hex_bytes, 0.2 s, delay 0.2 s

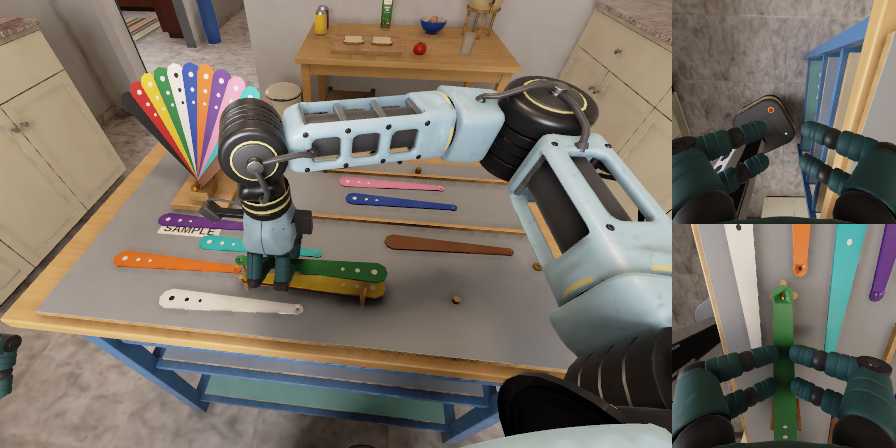R -82 393 268, 0 100 0, 12 0 99, 9, tips 19 -13 109, 19 12 109, -19 14 109, -19 -14 109. L -373 371 66, 0 100 0, 9 0 100, 28, tips 19 22 109, 19 -22 109, -19 -22 109, -19 22 109. Head -24 48. Camera 459, 0 74 67, 100 0 0

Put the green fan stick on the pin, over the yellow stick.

800800800800800800FFF8008037F48008008008008008008007F7813800800800800800800BEE800800800800800800800800800800800800800800
